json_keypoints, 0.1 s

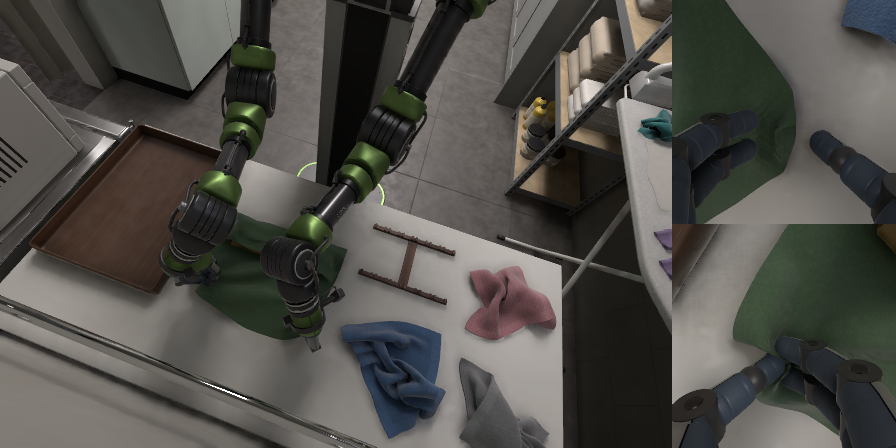R 706 -120 910, -2 1 -100, -71 71 2, 0, tips 0 -7 146, 12 2 147, -12 4 147. L 722 126 889, 0 -2 -100, 71 71 -1, 36, tips 0 27 145, 12 -26 147, -12 -26 147. Base. Camera 864 177 1628, -48 -8 -87, -32 94 9
{"right": {"points": [708.8, -121.7, 1030.3, 713.5, -127.5, 910.1, 699.3, -113.4, 910.5], "thumb": [0.0, -7.5, 145.5], "index": [11.5, 2.4, 147.5], "middle": [-11.5, 3.7, 146.7]}, "left": {"points": [722.7, 127.5, 1009.3, 742.1, 145.5, 888.9, 702.5, 105.8, 889.6], "thumb": [0.0, 26.9, 145.4], "index": [11.5, -26.4, 146.9], "middle": [-11.5, -26.2, 147.1]}, "base": [0.0, 0.0, 0.000]}

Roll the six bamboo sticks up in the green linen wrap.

{"right": {"points": [708.8, -121.8, 1030.2, 713.5, -127.6, 910.1, 699.3, -113.5, 910.5], "thumb": [0.0, 19.7, 129.2], "index": [11.5, -20.7, 134.9], "middle": [-11.5, -17.8, 135.3]}, "left": {"points": [723.1, 126.4, 1007.2, 742.4, 144.4, 886.9, 702.8, 104.7, 887.6], "thumb": [0.0, 26.7, 145.4], "index": [11.5, -26.9, 147.1], "middle": [-11.5, -26.2, 147.2]}, "base": [0.0, 0.1, 0.000]}
